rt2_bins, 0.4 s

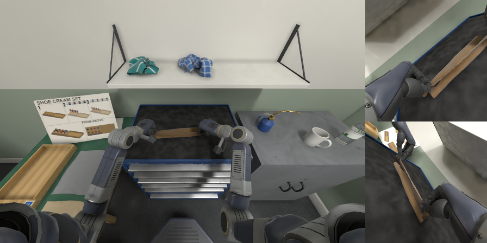R 537 -95 1025, 36 23 -91, 59 70 41, 0, tips 14 48 124, 23 49 125, 2 49 126, -13 46 122, -28 49 109. L 541 161 1020, 27 -13 -95, -93 20 -30, 0, tips 14 -43 125, 19 -54 126, 4 -51 125, -13 -47 121, -28 -49 110. Base. Head 0 46. Camera 114 1 1550, 70 0 -72, 0 -100 0

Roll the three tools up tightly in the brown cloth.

0 118 128 108 118 134 118 254 128 128 128 128 128 128 128 128 128 128 128 128 128 128 128 118 127 111 133 134 136 255 128 128 128 128 128 128 128 128 128 128 128 128 128 128 128 128 128 128 128 128
